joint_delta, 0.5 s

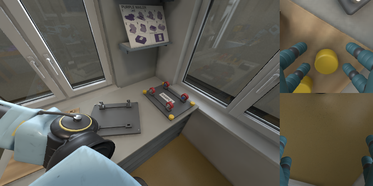R joints 52 92 -120 132 32 -45 56, 173 -337 650, 1 0 -100, 99 16 1, 112, tips 19 -66 131, 19 66 131, -19 66 131, -19 -66 131. L joints 57 133 -132 103 116 -22 42, -28 574 701, 2 1 -100, 16 -99 -1, 56, tips 19 36 131, 19 -36 131, -19 -34 131, -19 34 132. Torso joints 632. Base. Head 44 41. Camera 111 60 1341, 54 53 -65, 70 -72 0

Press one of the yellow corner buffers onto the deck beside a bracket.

R500500500500500500499500t500500500i500500500m500500500r500500500 L551605495504568462350499t500500500i500500500m500498500r500501499 B500500500 E499500
